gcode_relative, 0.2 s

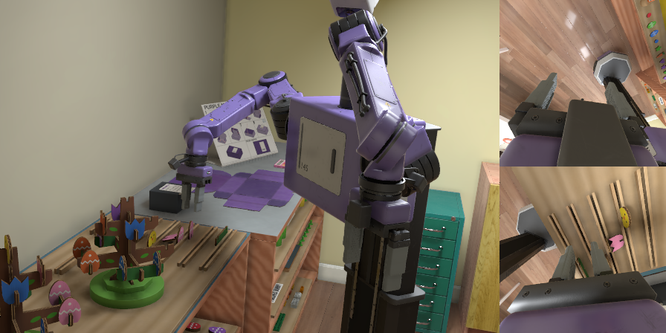R 293 -402 944, 8 10 -99, 59 -81 -3, 32. L 333 483 1149, 0 0 -100, 0 -100 0, 94. Base. Camera 922 1195 1560, -44 -86 -27, -90 44 6

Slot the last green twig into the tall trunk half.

T1 G91 G1 X-44.0 Y-22.8 Z-25.1 A0.4 B-1.4 C5.0 S31.6
